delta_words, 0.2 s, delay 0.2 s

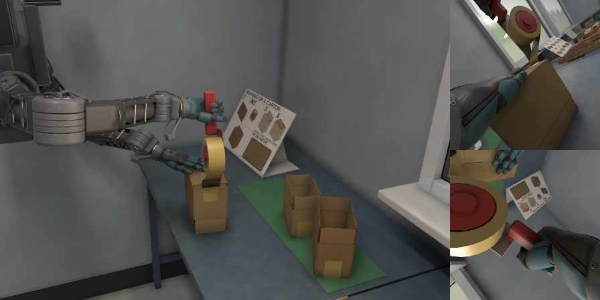R 19 426 1207, 100 0 -9, 9 29 95, 0, tips 32 66 103, 18 37 74, 5 35 69, -9 31 67. L -125 725 1326, 44 89 -15, -84 46 28, 30, tips 56 -104 74, 27 -144 97, 4 -153 102, -18 -145 97. Base. Camera 1652, 0 41 91, 100 -1 0

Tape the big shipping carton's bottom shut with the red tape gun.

R left 14 down 7 away 56 tipnear 11 tipright 2t496507495i500500493m500502498r501499497 L left 3 down 12 away 3 tipaway 1 tipleft 3 close 15t500501501i503505505m497506506r501504505 B500500500
